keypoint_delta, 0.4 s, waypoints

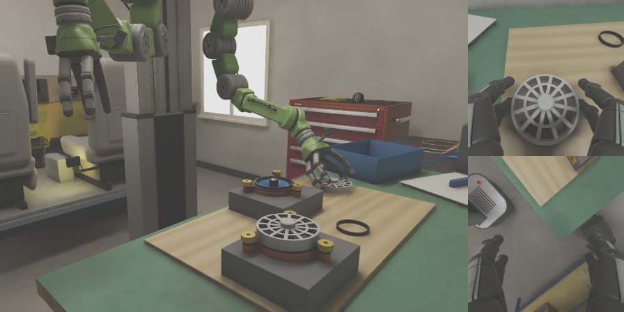R -273 67 658, 13 99 -9, 17 -11 -98, 126, tips 18 -74 147, 18 74 147, -18 74 147, -18 -74 147. L 309 308 994, 47 64 -61, -79 0 -61, 98, tips 18 57 146, 18 -57 147, -18 -60 145, -18 59 145. Base. Camera 351, 0 23 97, 100 -1 0

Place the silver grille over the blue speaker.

R500500500r500500500 L493442494493501500498501494t500501501i500500500m500508502r500493502 B500500500
